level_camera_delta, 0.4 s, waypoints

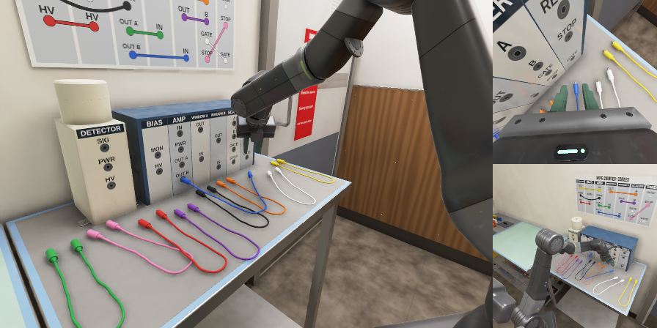R 26 244 769, -6 87 50, 99 0 12, 28. Base. Camera 345, 1 36 93, 100 -3 0

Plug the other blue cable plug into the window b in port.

R501586501500500500500 B500500500
